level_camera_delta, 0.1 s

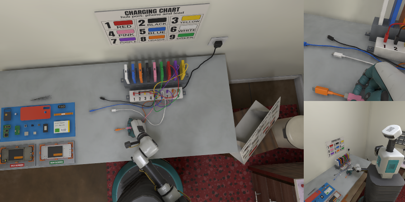R -141 1272 67, -52 86 -1, -5 -2 100, 2, tips 17 35 107, 18 57 108, 6 46 62, -10 43 56, -22 42 51. Base. Camera 2091, -1 99 17, 100 1 0

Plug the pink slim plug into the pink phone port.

R500502500500500500498t500501499i500501499m500499506r500499504l501499503 B500500500
